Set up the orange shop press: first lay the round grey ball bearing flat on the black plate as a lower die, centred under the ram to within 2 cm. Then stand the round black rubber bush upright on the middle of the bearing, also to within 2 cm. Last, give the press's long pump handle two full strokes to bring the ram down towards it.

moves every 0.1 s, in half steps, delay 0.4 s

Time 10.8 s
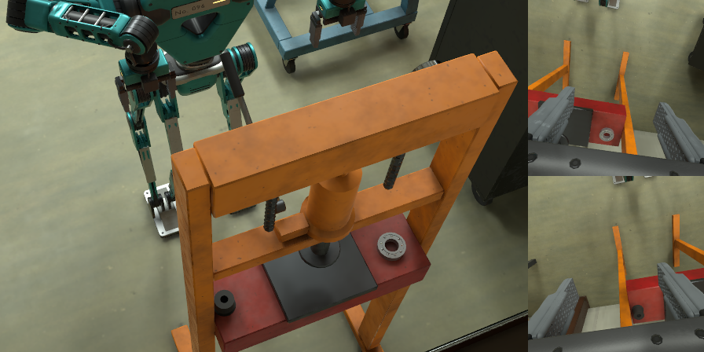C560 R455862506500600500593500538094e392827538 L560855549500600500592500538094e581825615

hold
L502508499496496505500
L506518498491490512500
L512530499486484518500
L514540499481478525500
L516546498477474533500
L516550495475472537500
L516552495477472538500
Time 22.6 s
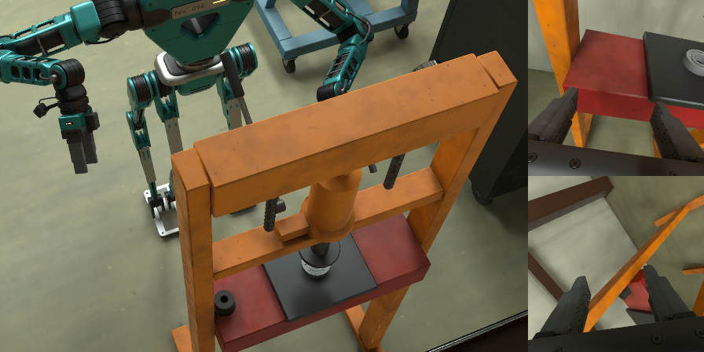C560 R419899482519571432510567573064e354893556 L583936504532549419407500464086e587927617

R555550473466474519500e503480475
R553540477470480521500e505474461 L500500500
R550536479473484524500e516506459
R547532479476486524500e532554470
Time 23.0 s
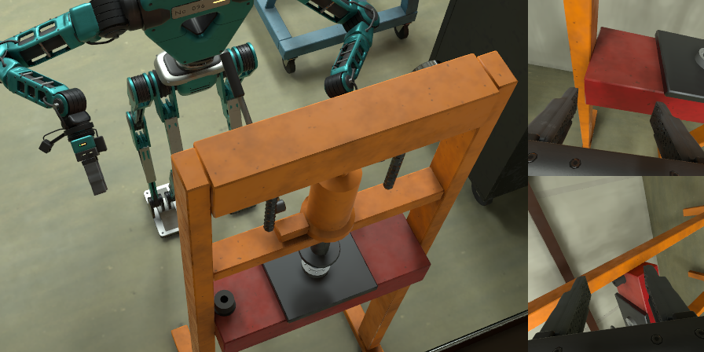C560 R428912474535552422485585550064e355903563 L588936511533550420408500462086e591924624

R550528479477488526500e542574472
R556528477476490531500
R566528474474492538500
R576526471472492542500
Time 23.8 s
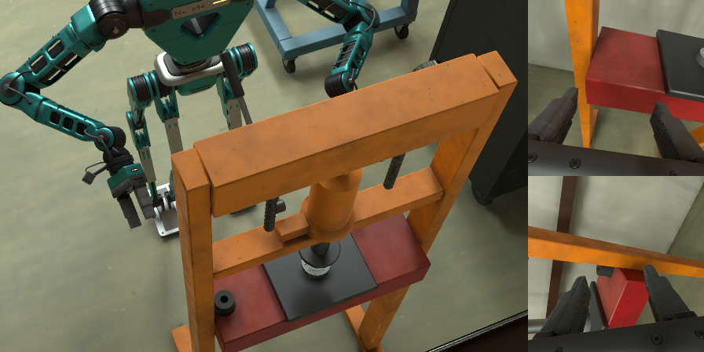C560 R452928463539533414442581505064e368918549 L588936511533550420408500462086e591924624

R589514464484498548500
R584510465488500547500
R574508468492500542500
R562508472493500533500
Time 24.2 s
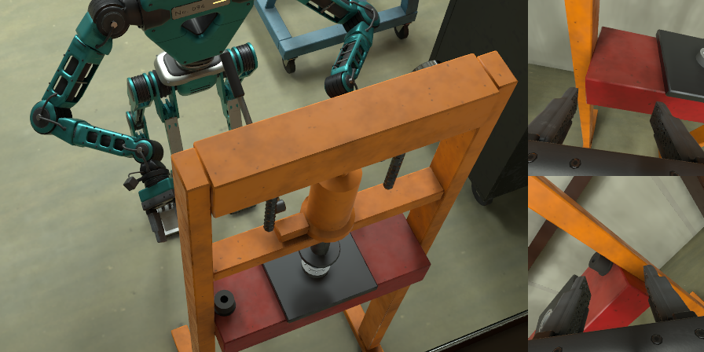C560 R471933456531530410417555489064e388929537 L588936511533550420408500462086e591924624

R550508476495500526500
R541508481499500521500
R533506484499500518500
R524504489500500513500
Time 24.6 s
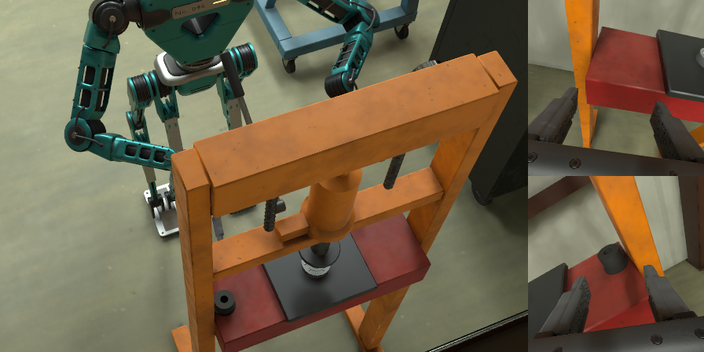C560 R490935449522529407404521484064e410930527 L588936511533550420408500462086e591924624

R511502494501500507500
R502500499
hold
hold
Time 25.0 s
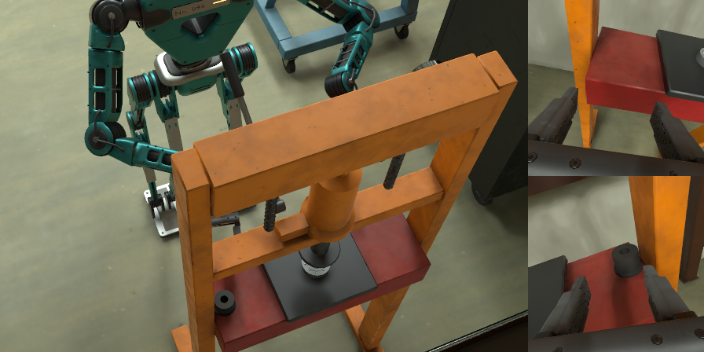C560 R500936444517530406401503484064e423927523 L588936511533550420408500462086e591924624

R497508487
R496518472
R497524464
R498526461
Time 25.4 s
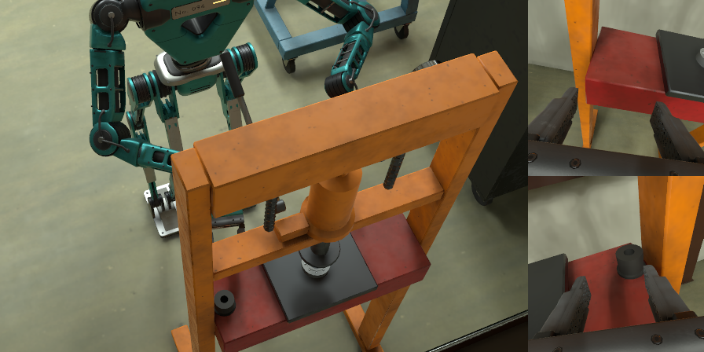C560 R502936443516531406401500484064e425926523 L588936511533550420408500462086e591924624

R499524463
R497522467
R498518474
R498514478
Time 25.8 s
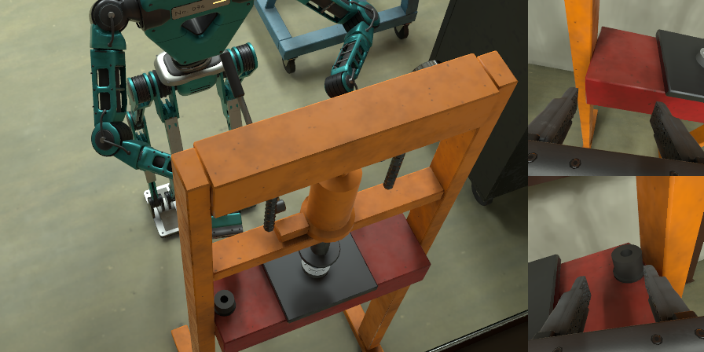C560 R501941436515531406401500484064e427925522 L588936511533550420408500462086e591924624

R499512483
R497510487
R500506490
R503504490
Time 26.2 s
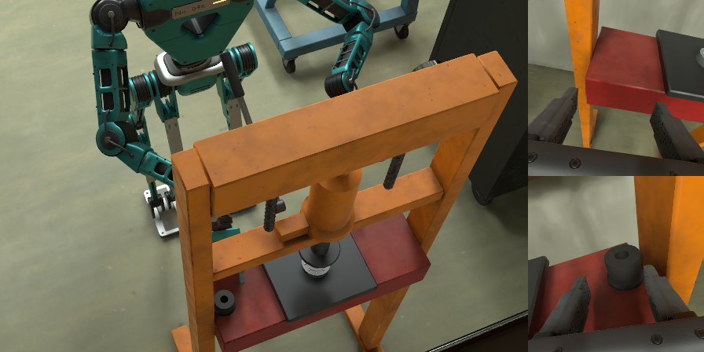C560 R500945430516531406401500484064e430924521 L588936511533550420408500462086e591924624

R511504494
R520502497
R525500496
R526500498
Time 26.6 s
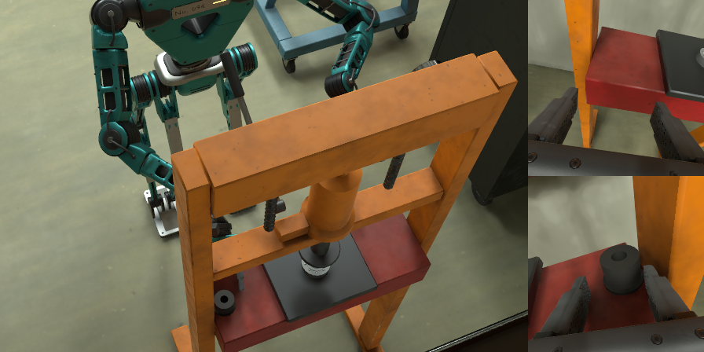C560 R500947427516531406401500484064e432924521 L588936511533550420408500462086e591924624

R522500498
R518500496
R503500498
R490498497
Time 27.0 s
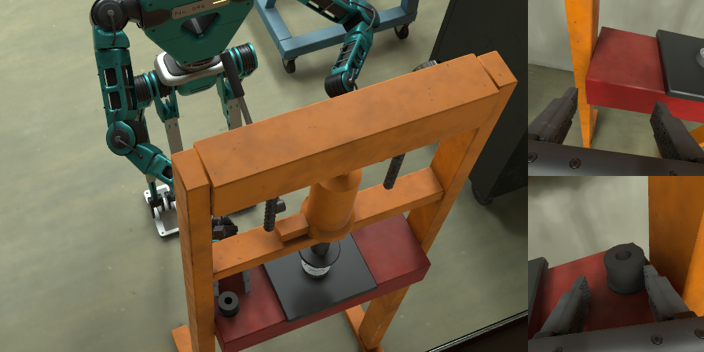C560 R505947426515531406401500484064e436923521 L588936511533550420408500462086e591924624

R482498496
R482500496
R489500499
hold
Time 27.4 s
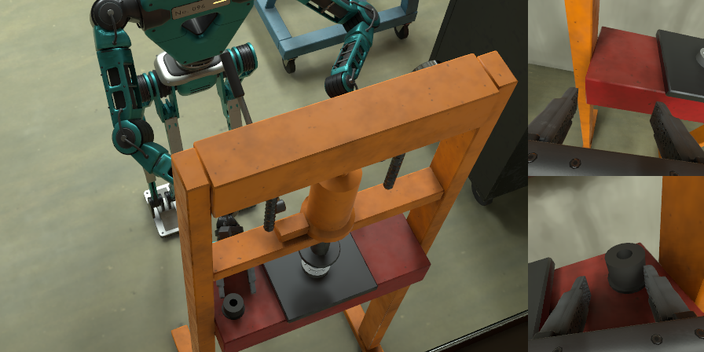C560 R507947426516531406401500484064e440922521 L588936511533550420408500462086e591924624

hold
hold
R501494492
R504490482500498500500
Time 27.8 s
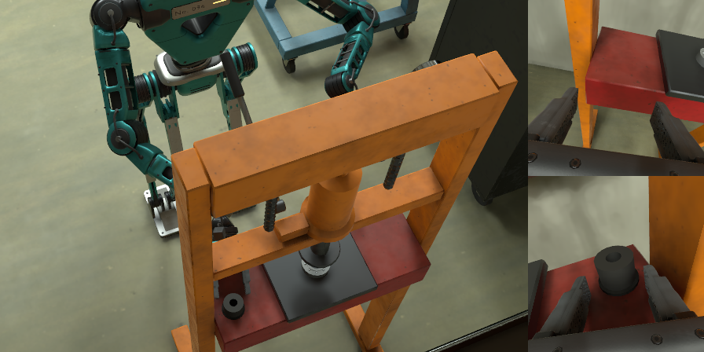C560 R504947425516531406401500484064e437922521 L588936511533550420408500462086e591924624

R503494478
R503500478
R502504480
R502504486
R500502490
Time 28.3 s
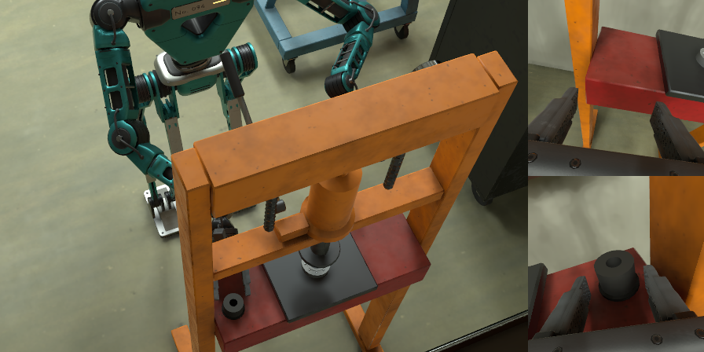C560 R504946424516531406401500483064e438921520 L588936511533550420408500462086e591924624

R501502492500498500500
R502502493
R501502494
hold
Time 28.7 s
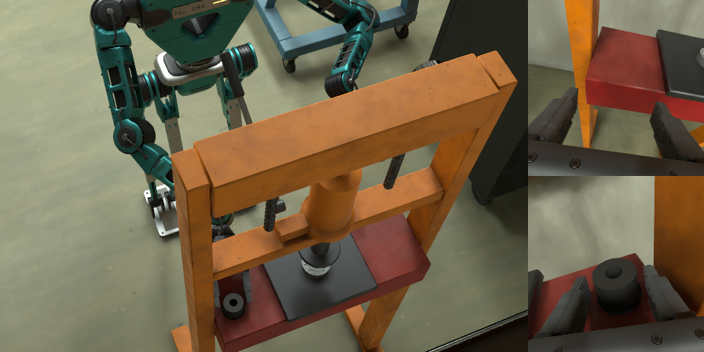C560 R505946419516531406401500483064e441918520 L588936511533550420408500462086e591924624

hold
R500500500500500500460
R500500500500500500460
R500500500500500500460
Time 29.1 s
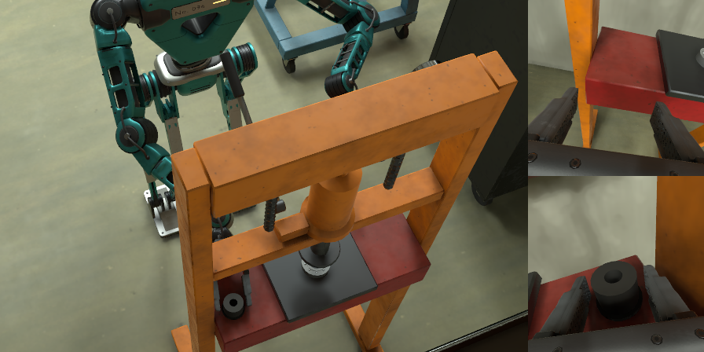C560 R505946418517531406402500482064e443917519 L588936511533550420408500462086e591924624

R500500500500500500460
R500500500500500500490
R500500500500500500490
R500498500500500500490
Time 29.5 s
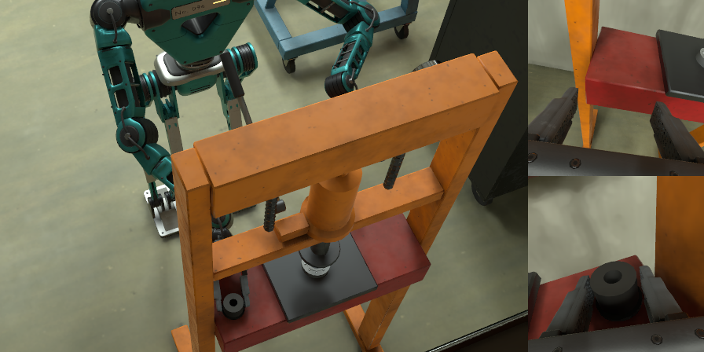C560 R505947418517531406402500482053e443917519 L588936511533550420408500462086e591924624

R500484500500500500490
R500470503500500500490
R499462506
R499464508
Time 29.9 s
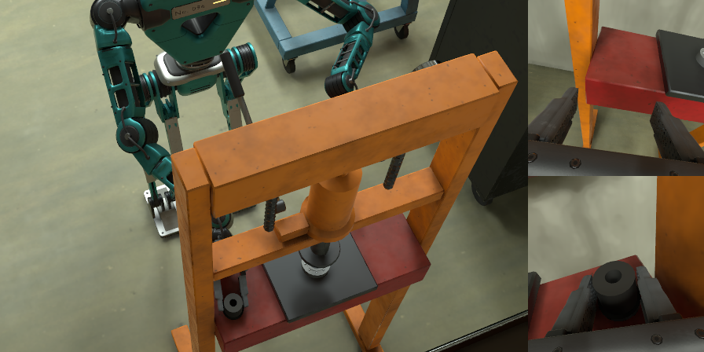C560 R505947418517531406402500482048e443917519 L588936511533550420408500462086e591924624

R496476505
hold
R500500500
hold
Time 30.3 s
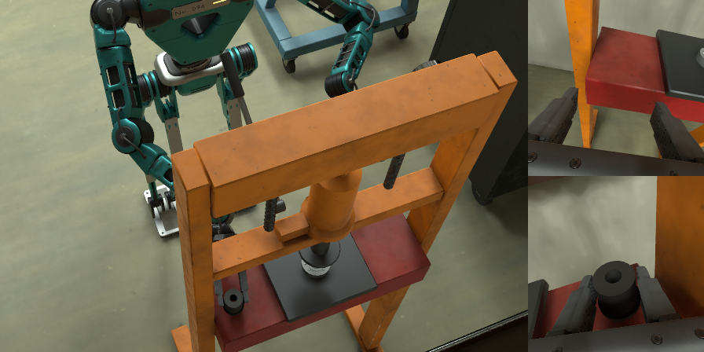C560 R505940418517531407402500482048e441917518 L588936511533550420408500462086e591924624

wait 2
R524500514500492500500
R547500532500482500500
R567500547500476500500
R576500552500474500500
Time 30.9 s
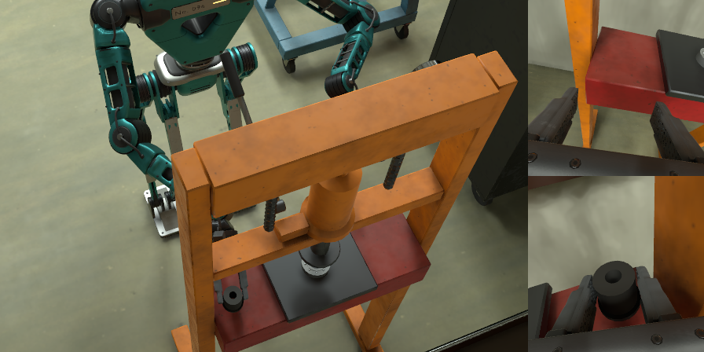C560 R505938419517531406402500482048e439917518 L588936511533550420408500462086e591924624

R585494558500472500500
R587488559500474500500
R585480558500478500500
R582478550500484500500
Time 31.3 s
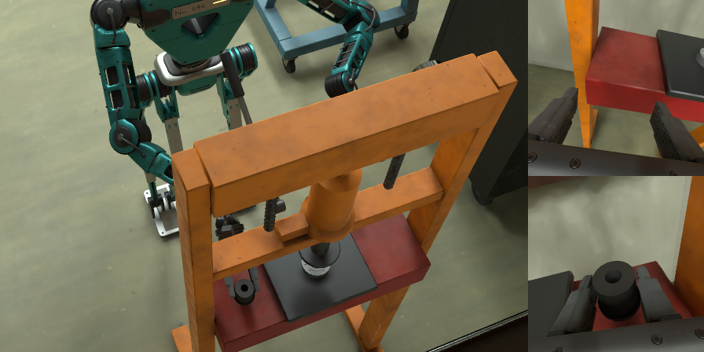C560 R513938425528531409404500471048e439918518 L588936511533550420408500462086e591924624

R578486538500488500500
R569498527500492500500
R556506517
R547508512499498498500
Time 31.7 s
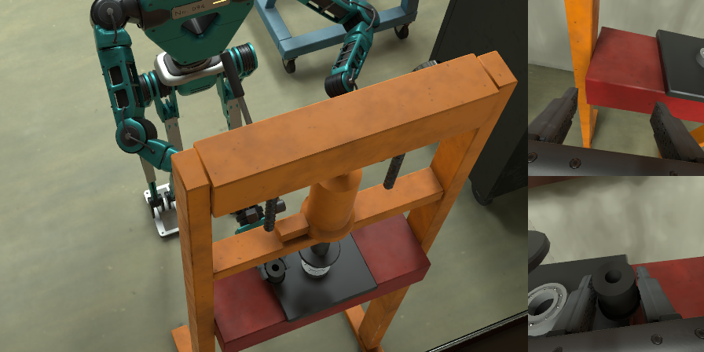C560 R532936438544531416411500453048e444918520 L588936511533550420408500462086e591924624

R536510507
R528510506500498500500
R521508504
R517506502
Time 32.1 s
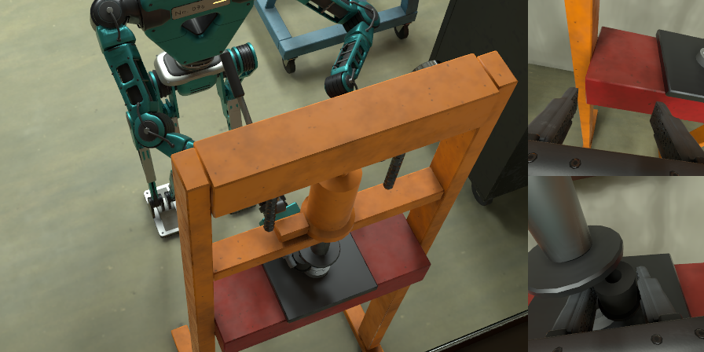C560 R548935444549531419415500448048e455914523 L588936511533550420408500462086e591924624

R510504503
R503502500500500500522
hold
hold
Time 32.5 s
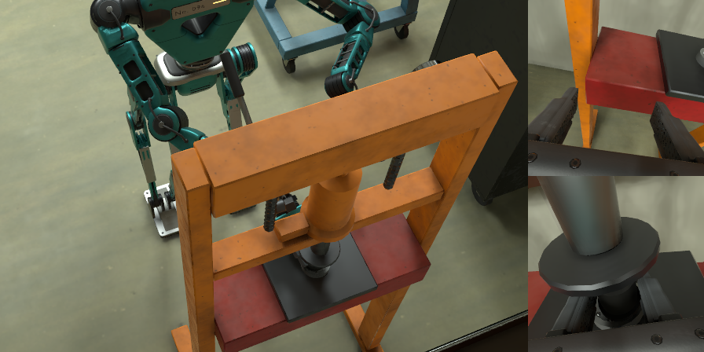C560 R554937445550531419415500447048e463912526 L588936511533550420408500462086e591924624

hold
hold
hold
hold
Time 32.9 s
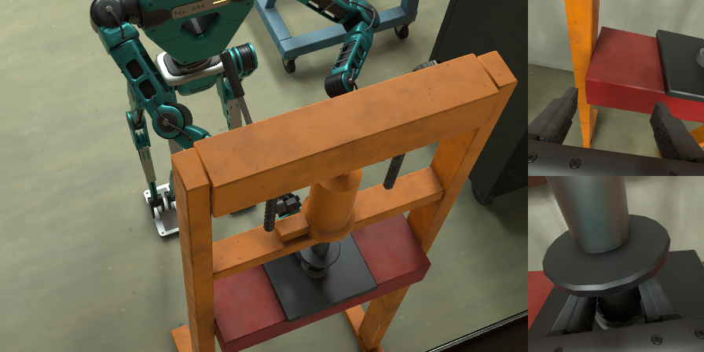C560 R556938445551531419415500447052e465911527 L588936511533550420408500462086e591924624

hold
R491496517
R477490536
R464484548499498498500
R457476556495494496500
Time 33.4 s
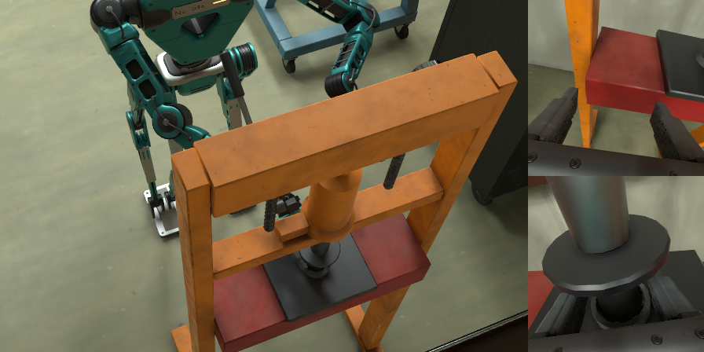C560 R556938445551531419415500447070e465911527 L588936511533550420408500462086e591924624

R452458550482484494500
R449440539470474488500
R449430529465470484500e399524495
R450426526462468484500
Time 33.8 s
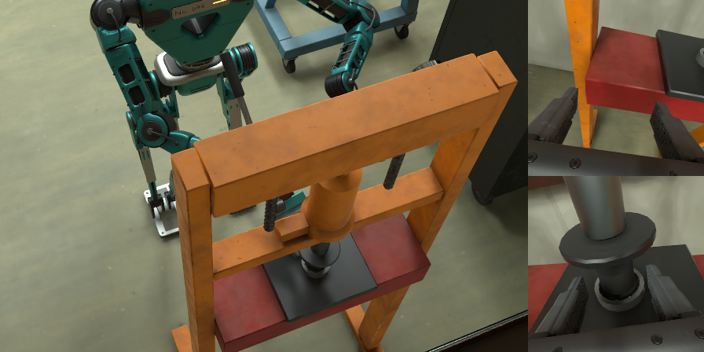C560 R550935454552530420416500446070e455918524 L588936511533550420408500462086e591924624

R448420528459466486500
R444418529460466488500
R441414528461468489500
R439414529462468494500
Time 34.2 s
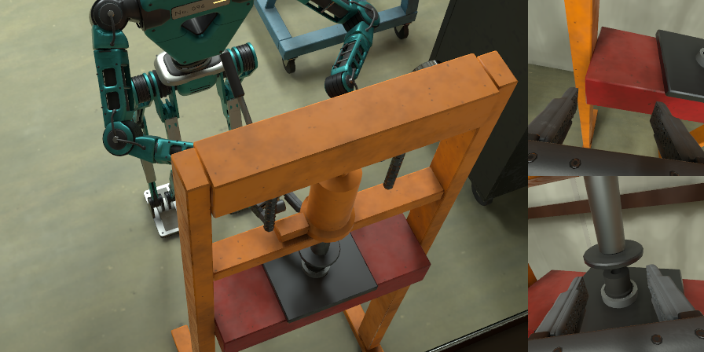C560 R539922462568507427427494432070e433924522 L588936511533550420408500462086e591924624

R438416531464468495500
R437418529466470496500
R435418528468472497500
R435418528467470500500
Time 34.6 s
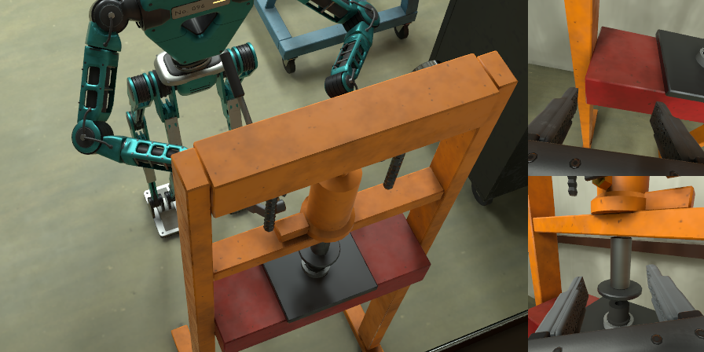C560 R527904469583483448445477420070e414925522 L588936511533550420408500462086e591924624

R438418531466470501500
R440418534466470501500
R444416539464468503500e477462487
R448416543462466504500e485456481
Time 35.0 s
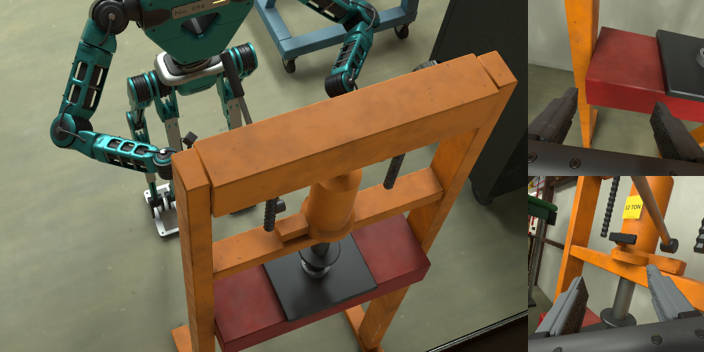C560 R511884476593471477465454418070e399921524 L588936511533550420408500462086e591924624

R457420549462464504500e499454476
R467424556461464505500
R477428558462466507500
R484434561464466505500
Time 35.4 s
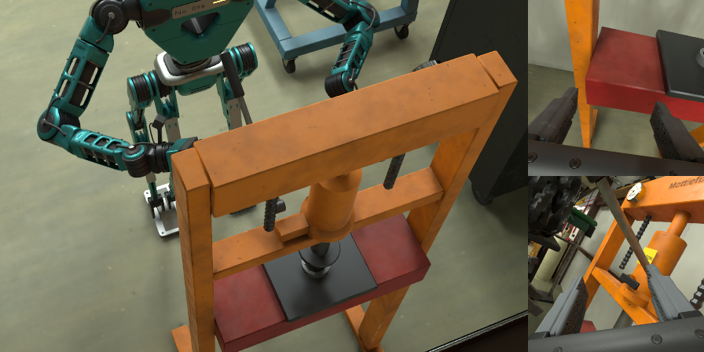C560 R500868484596471503483435426070e394916523 L588936511533550420408500462086e591924624

R498442560468470505500
R511452557475474504500
R526468550484482505500
R538482542491490502500
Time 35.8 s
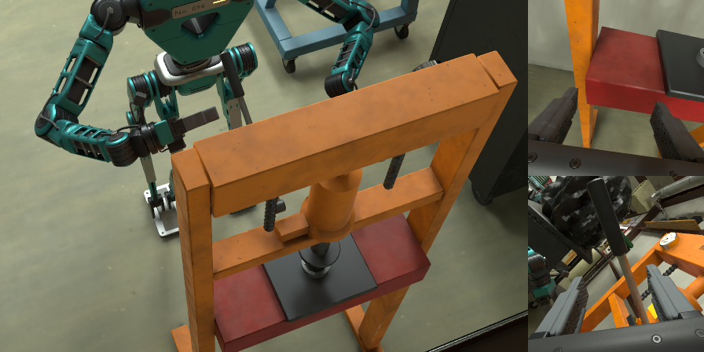C560 R493852496591481536503416446070e396905517 L588936511533550420408500462086e591924624

R539490533496496501500
R535494526498500501480
R530496519
R525498516
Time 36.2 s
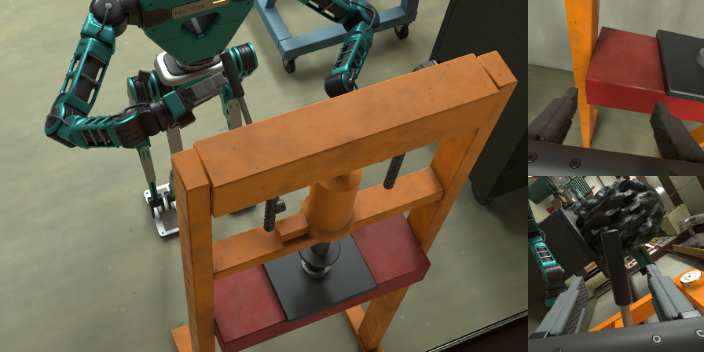C560 R497843508584491553514409462070e404896511 L588936511533550420408500462086e591924624

R523498513
R519498511
R511498507
hold
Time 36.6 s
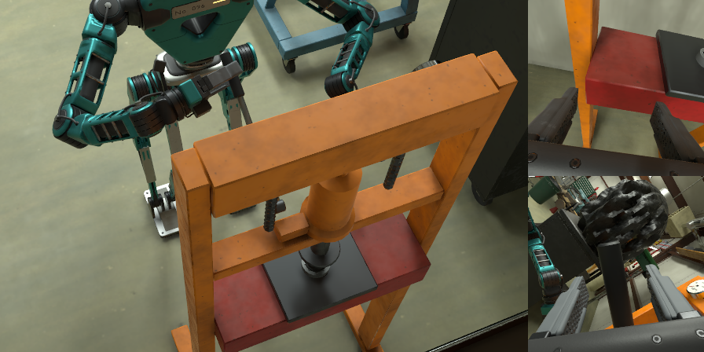C560 R504842513584492554515408463064e409895510 L588936511533550420408500462086e591924624

hold
R500500500500500500460
R500500500500500500460
R500500500500500500460
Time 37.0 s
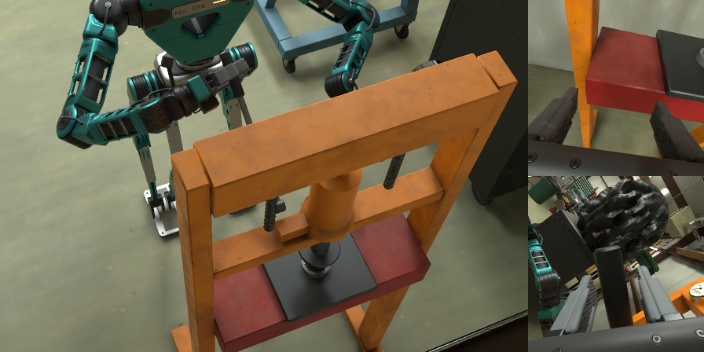C560 R508841515584492554515408463050e412894509 L588936511533550420408500462086e591924624

R500500500500500500460
R500500500500500500464
hold
R500502500
R498512504496500498500
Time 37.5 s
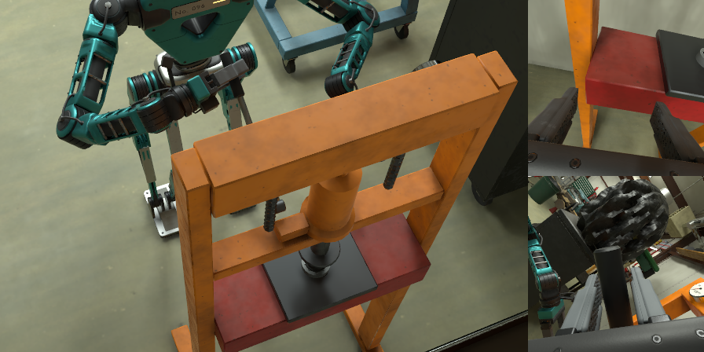C560 R508841515584492554515408463032e412894509 L588936511533550420408500462086e591924624

R496526508491500495500
R493548513484500492500e480528510
R491564517477500490500
R491582517470500488500
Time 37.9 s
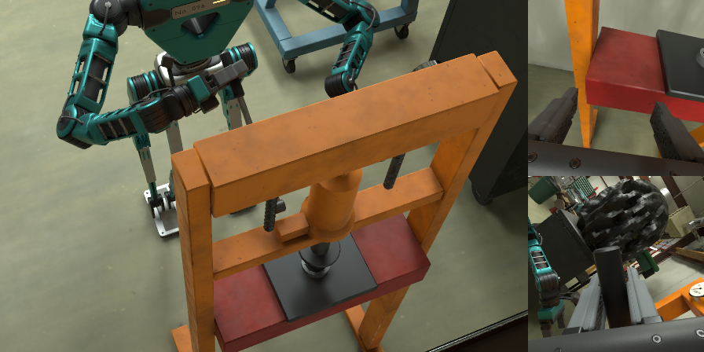C560 R508841515584492554515408463028e412894509 L588936511533550420408500462086e591924624

R492592516467500487500
R493598511466498486500
R496600505466498486500
R499598498467500487500
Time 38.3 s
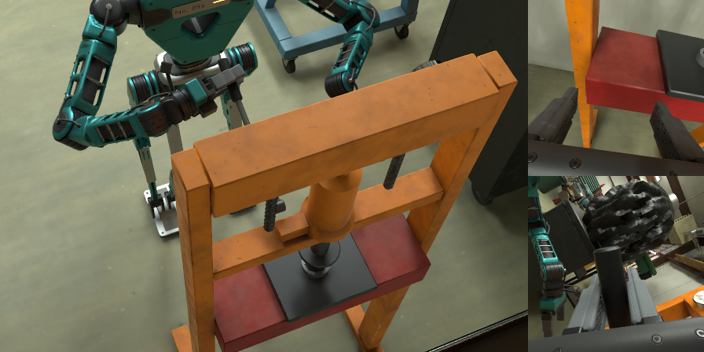C560 R506852519584494554509403476028e408900511 L588936511533550420408500462086e591924624

R501592494469500489500
R503580490473500491500e492530519
R504566489478500492500
R503550490484500495500
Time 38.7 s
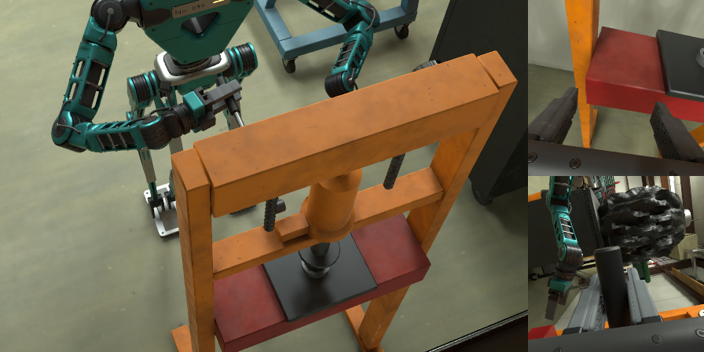C560 R505871521583499555499400500028e405912517 L588936511533550420408500462086e591924624

R503534490488500497500
R502522493
R501514494
R501512494
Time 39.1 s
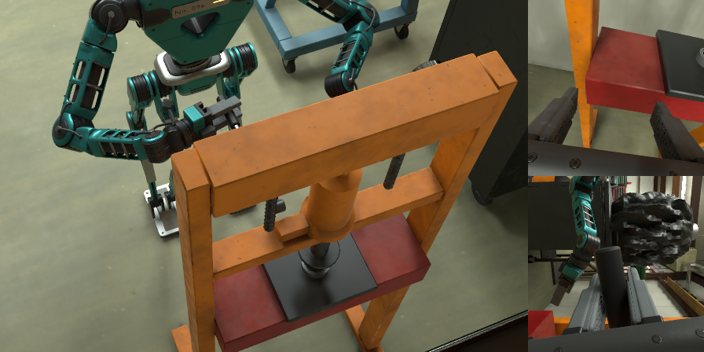C560 R506885520583502555492402516028e403919521 L588936511533550420408500462086e591924624

hold
R501510494497500500500
R500500497501500502500
R499484498506500505500
R498464501513500507500
R497446502519500508500
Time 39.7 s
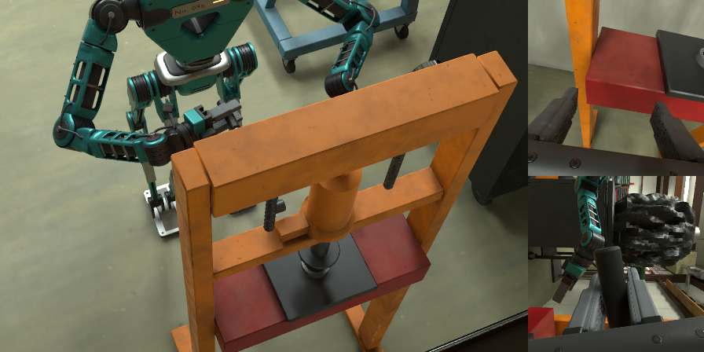C560 R506887520583503555491402519028e404920522 L588936511533550420408500462086e591924624

R498432501526500510500
R500420497529500511500
R503414490530500512500e510450474
R505414486530500512500
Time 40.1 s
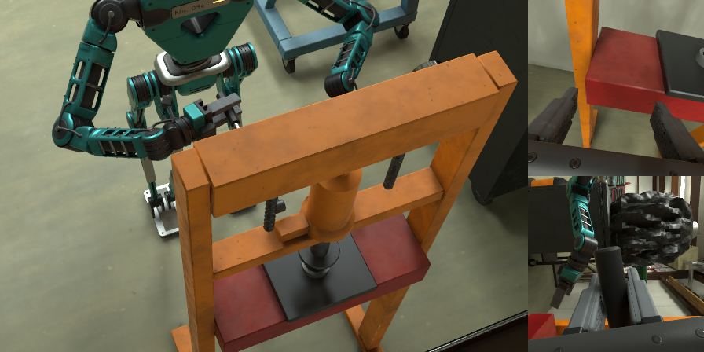C560 R505880521583502556495401510028e404918520 L588936511533550420408500462086e591924624

R506420482530500512500
R507426479526502510500
R507438479523502510500
R507450479519502508500
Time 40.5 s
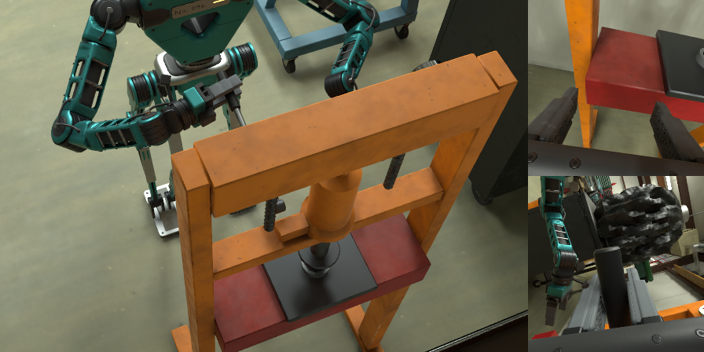C560 R505861520583497556505401487028e406908515 L588935511533550420408500462086e591924624

R506466485514500505500
R503482490507502502500
R501494494
R500502497
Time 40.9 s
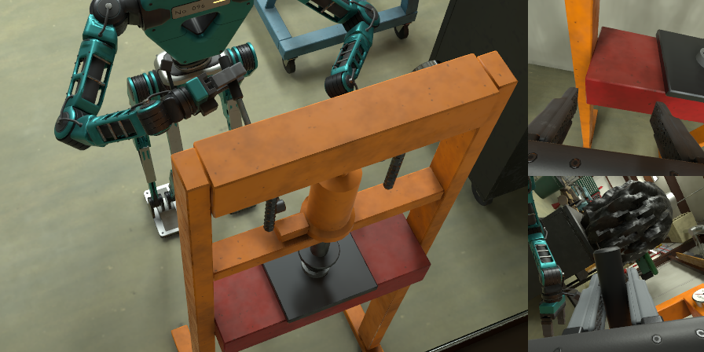C560 R507845517583493555513406468028e410898510 L588936511533550420408500462086e591924624

R498512501496500498500
R495528506491500495500
R493548513482500494500
R492566516477500490500
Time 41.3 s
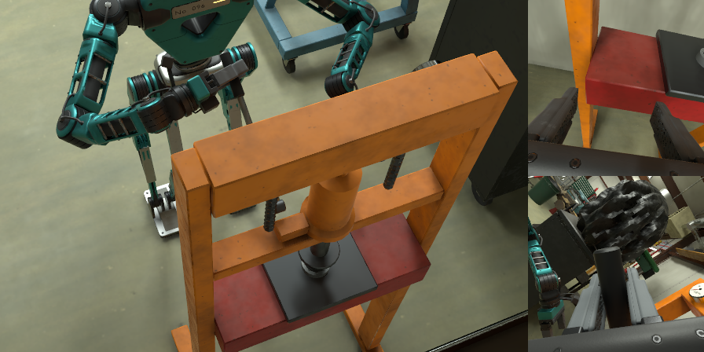C560 R508841515584492554515408463028e412894509 L588936511533550420408500462086e591924624

R492582516470500488500e475548520
R493592513467500487500e474550522
R495598509466500486500e480554526
R496602505466500486500
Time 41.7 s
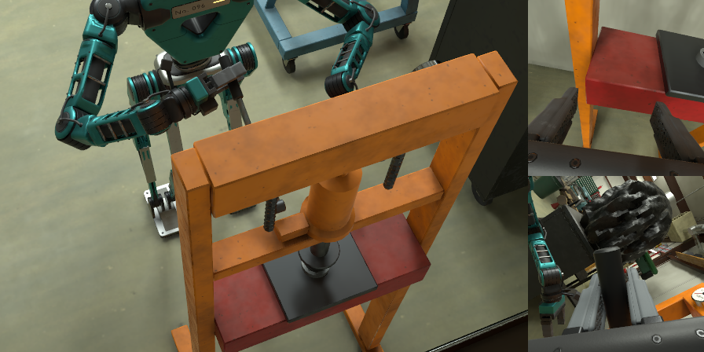C560 R507848518584493555511405471028e410898510 L588936511533550420408500462086e591924624

R499598498467500487500
R502592493469500489500
R503580490473500491500
R503568488477500493500
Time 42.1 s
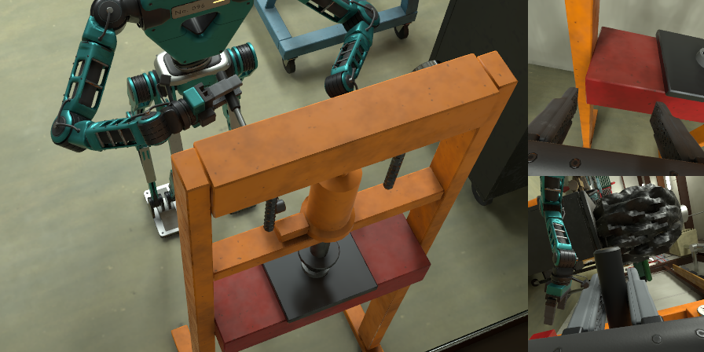C560 R505869521583498555500400496028e404911517 L588936511533550420408500462086e591924624

R503550488484500495500
R503534490490500497500
R501522492494500499500
hold
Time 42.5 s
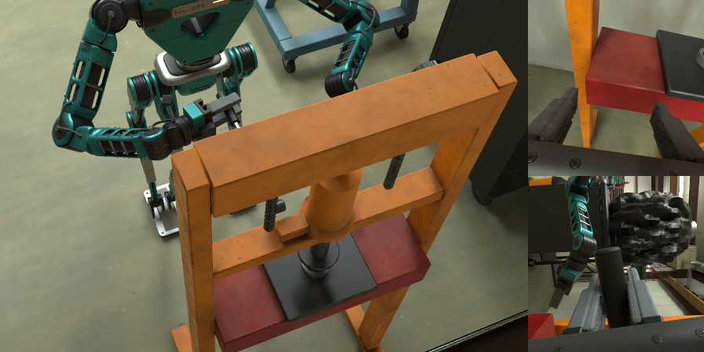C560 R505883521583502555493401513028e404918520 L588936511533550420408500462086e591924624

hold
R499500496501500502500
R499484498506500505500
R498462501513500507500
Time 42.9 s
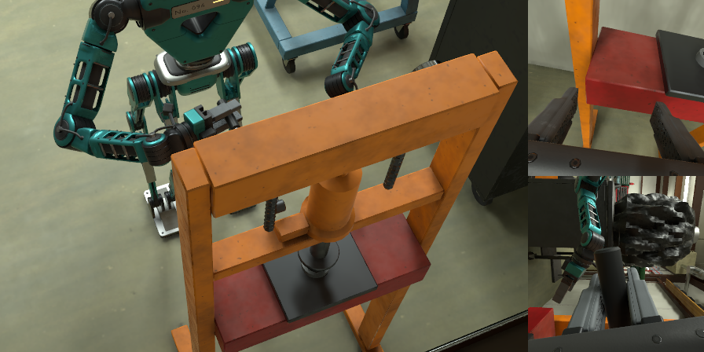C560 R506887520583503555491402519028e404920522 L588936511533550420408500462086e591924624

R498446501519500508500e498470481
R499430498524500512500
R499420496527500512500
R503416490530502512500
R505414486530502512500
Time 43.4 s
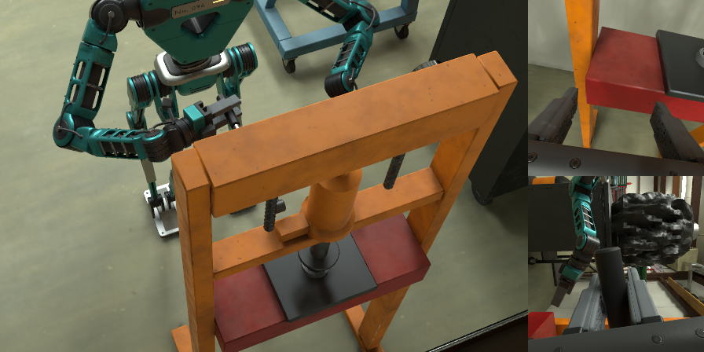C560 R505882521583502556494401512028e404918520 L588936511533550420408500462086e591924624

R506418482530500512500
R507426479526500510500
R508438478522500508500
R507452479518502506500
